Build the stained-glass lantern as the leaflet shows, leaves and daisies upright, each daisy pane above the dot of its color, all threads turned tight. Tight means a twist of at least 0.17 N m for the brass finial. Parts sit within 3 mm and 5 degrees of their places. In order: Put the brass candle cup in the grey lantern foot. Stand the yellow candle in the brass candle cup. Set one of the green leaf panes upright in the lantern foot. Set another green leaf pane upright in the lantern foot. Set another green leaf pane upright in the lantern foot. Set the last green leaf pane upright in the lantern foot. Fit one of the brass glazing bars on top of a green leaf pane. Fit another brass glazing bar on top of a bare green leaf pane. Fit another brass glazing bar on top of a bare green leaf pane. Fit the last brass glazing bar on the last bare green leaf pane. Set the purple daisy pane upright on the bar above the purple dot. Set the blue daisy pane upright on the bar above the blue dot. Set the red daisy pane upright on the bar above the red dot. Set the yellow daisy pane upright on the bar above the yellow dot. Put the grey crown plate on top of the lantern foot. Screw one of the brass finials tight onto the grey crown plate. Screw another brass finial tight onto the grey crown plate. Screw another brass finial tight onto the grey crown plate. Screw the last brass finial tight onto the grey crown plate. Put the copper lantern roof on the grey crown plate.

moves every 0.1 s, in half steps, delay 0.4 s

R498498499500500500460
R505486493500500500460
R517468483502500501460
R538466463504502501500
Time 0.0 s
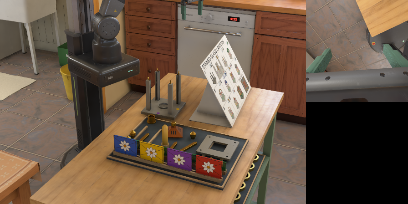C527 R555665805500600500426500433110e475562790

R563484443503504503460
R580500428503504503468
R586506422505506504500
R587506420505506504500
R587508420505504504500
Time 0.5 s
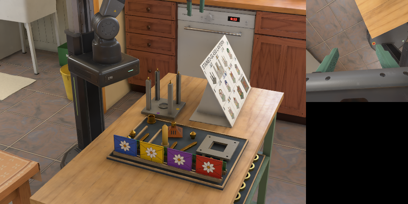C527 R561659800499600501425500433070e477562788

R587508420505504504500
R586508422504504501500
R586508422504506501500
R586506422505506504500
R586508424505504504500
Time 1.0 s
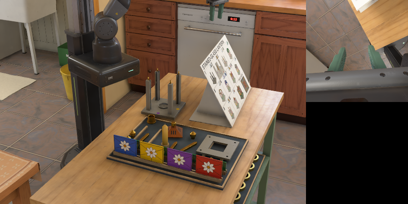C527 R585661779495600506423500437047e498570784

R582508427504504501500
R567504438504504501500
R547502456
R527500476
R510498491
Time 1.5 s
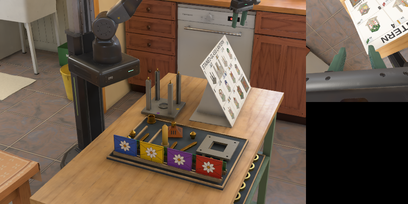C527 R608664758491599511420500440047e522588774

hold
hold
hold
hold
R496496500
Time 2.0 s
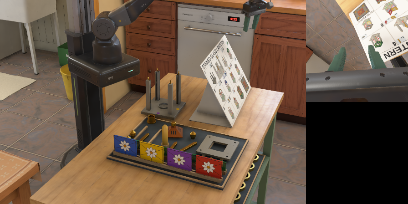C527 R618665750491599513419500441047e534602768

R493496502
R494496500
R496496500
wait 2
R482478502500506500500
R464460505498512499500
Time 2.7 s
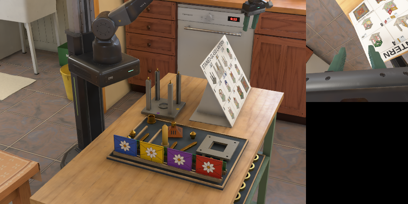C527 R618664750491599512419500441047e533602768

R430464509495522496500
R401486513491530494500
R383496514489536496500
R378502516489538496500
R376506516491540496500
R373504517490540498500
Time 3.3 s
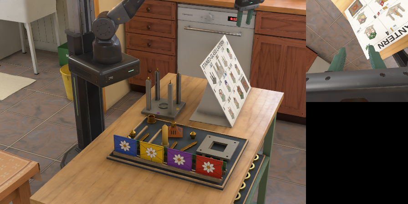C527 R608659751494599511413500452047e525591769

R374504515489538500500
R374504515489538500500
R374504515488538502500
R374504515488538502500
R380504515488536502500
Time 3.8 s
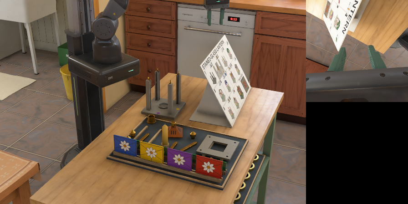C527 R575660756500600502401500486047e494568775

R390504513490534503500
R415502508492526503500
R444502506495518502500
R473500502
R491500501499504502500
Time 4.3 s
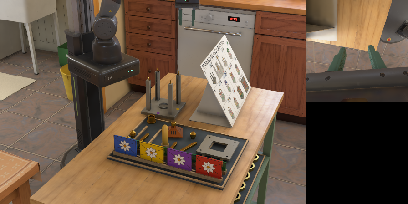C527 R542661760499600492402500520047e466559778

hold
hold
hold
hold
hold
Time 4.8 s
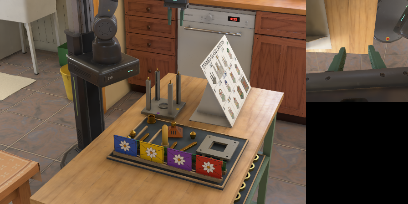C527 R532662762496599488405500532047e455557778

R501500498
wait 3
B501497500
B505491500
B508487500
B506489500
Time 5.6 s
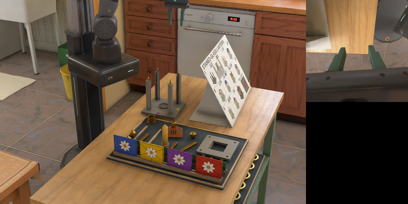C527 R532662761496599489405500532047e456557778

hold
R500500504 B500499500
B501500500
B501498500
B502497500
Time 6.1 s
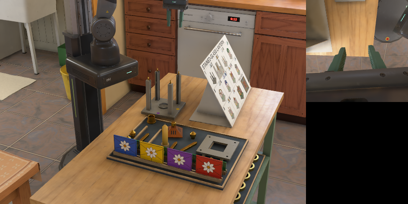C527 R531662756496599489405500532047e454557773

B502496500
B503495500
B503494500
B503493501
B504493501
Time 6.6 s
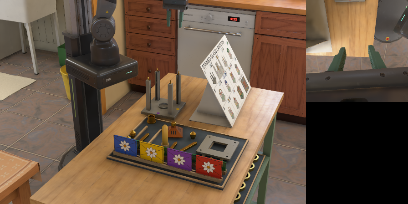C527 R531662756496599489405500532047e454557773

B504493500
B504492500
B505492500
B505491500
B505491500
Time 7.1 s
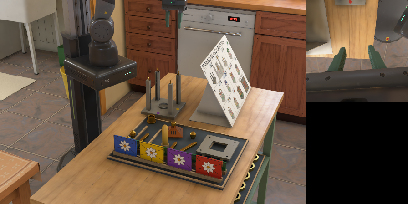C527 R529662752496599489405500532047e452557769

B505491500
B505491500
B505490500
B505490500
B505490500
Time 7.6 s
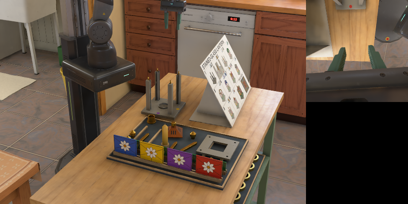C527 R528662747496599489405500532047e451557764

B505491500
B505491501
B505491501
B505491500
B505492500
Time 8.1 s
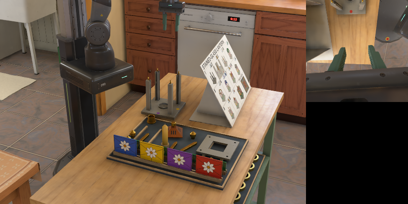C527 R525662741496599489405500532047e449557758

B504493500
B504493500
B503493500
B503494500
B503495500
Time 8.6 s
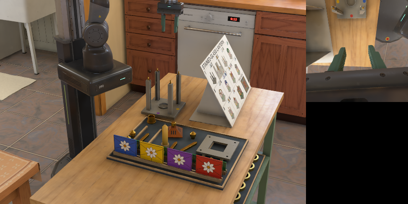C527 R524662737496599489405500532047e447557754

B503496500
B502496500
B502497500
B501498500
B501499500
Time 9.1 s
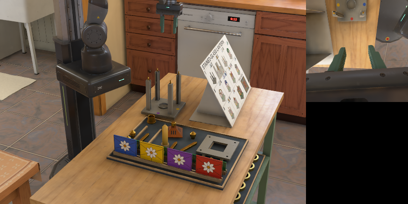C527 R523662733496599489405500532047e446557750

hold
hold
hold
hold
hold
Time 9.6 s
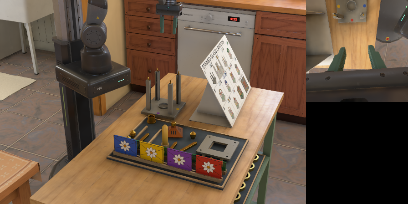C527 R522662732496599489405500532047e446557748

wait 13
B500499500
B503492500
B508478500
B514463500
B518453500
B519448500
B518450500
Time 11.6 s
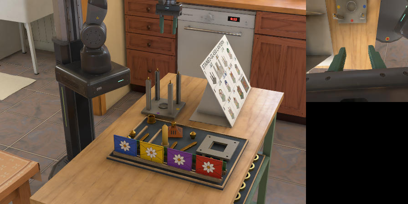C527 R521662729496599488405500532047e444557745

B516457500
B512468499
B506483499
hold
hold
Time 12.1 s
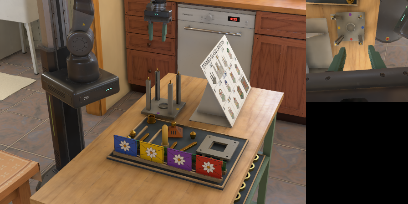C527 R509662705496599489405500532047e433557725

hold
hold
hold
hold
hold
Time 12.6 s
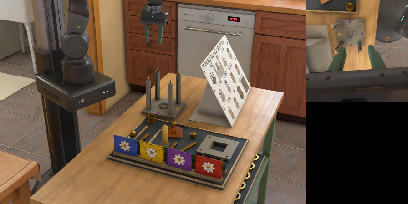C527 R506662700496599489405500532047e429557716

R499494491
R497494481503502499500
R495518464505504498500
R493548446505506498500
R495572431505508498500
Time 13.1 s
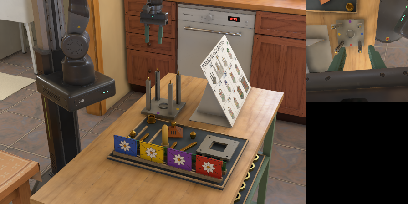C527 R506661699496599489405500532047e429557716

R493582424507508498500
R491588424508508497500
R492592426506508496500
R493598437503506497500
R494602448503506497500
